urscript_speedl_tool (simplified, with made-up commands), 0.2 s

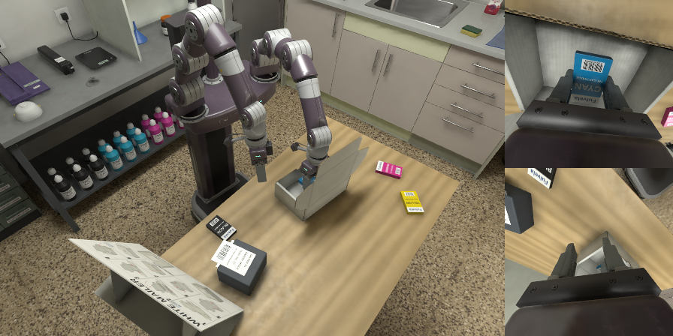R 19 818 716, 12 98 -14, -6 15 99, 49. L 209 933 764, 2 100 -2, 78 0 63, 55. Base. Camera 993, -1 74 67, 100 1 0

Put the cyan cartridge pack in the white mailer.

right: speedl(in_tool([0.000, 0.000, 0.000, 0.00, 0.00, 0.00]), a=5)
right: rq_move(122)
left: speedl(in_tool([0.003, -0.004, 0.118, 0.00, 0.16, 0.00]), a=5)
left: rq_move(116)
set_base([0.000, 0.000, 0.00])
